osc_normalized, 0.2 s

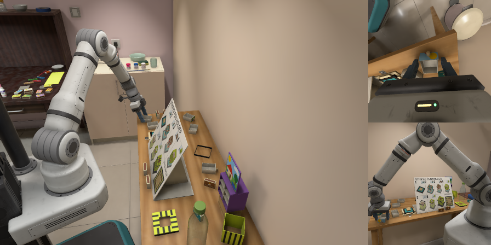R 514 355 23, 26 -21 -94, 61 79 -1, 59. Base. Camera 90 -715 734, 46 70 -55, 84 -54 3

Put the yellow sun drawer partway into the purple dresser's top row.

[0.002, -0.001, 0.005, 0.000, 0.000, 0.004, -0.01, 0.000, 0.000, 0.000]
